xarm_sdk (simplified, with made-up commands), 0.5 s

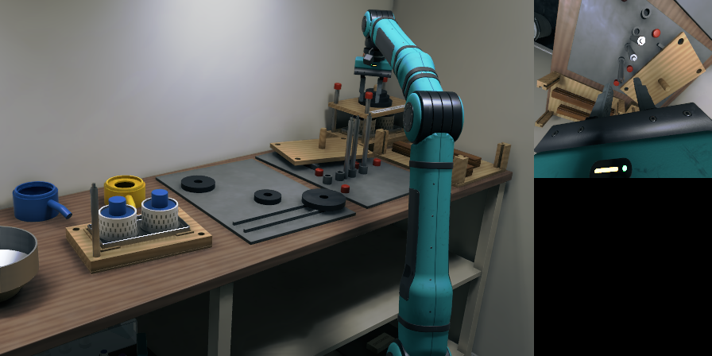R 722 -204 260, 0 1 -100, 52 85 1, 37. Base. Camera -971 903 749, 85 -39 -36, -40 -92 6
arm.set_servo_cartesian([722.1, -203.9, 260.0, 179.6, -0.1, 148.5])
arm.set_gripper_position(285)
base.move(0.0, 0.0, 0.0)

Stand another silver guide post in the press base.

arm.set_servo_cartesian([727.2, -217.1, 237.4, 179.9, 0.1, 148.5])
base.move(0.0, -0.1, 0.0)
